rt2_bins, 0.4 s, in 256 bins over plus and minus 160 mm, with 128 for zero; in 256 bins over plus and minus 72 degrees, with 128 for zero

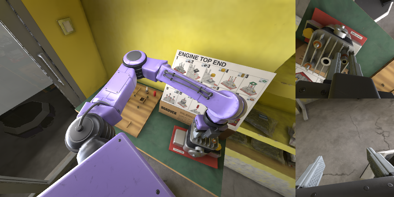R -100 -287 486, -82 0 -57, 0 100 0, 94. L 391 42 1030, 0 0 -100, -71 70 0, 21. Base. Head 48 50. Camera 102 57 1489, 43 47 -77, 74 -68 0

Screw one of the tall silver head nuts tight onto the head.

0 128 128 128 128 128 128 0 128 128 128 128 128 217 198 128 128 128 128 128
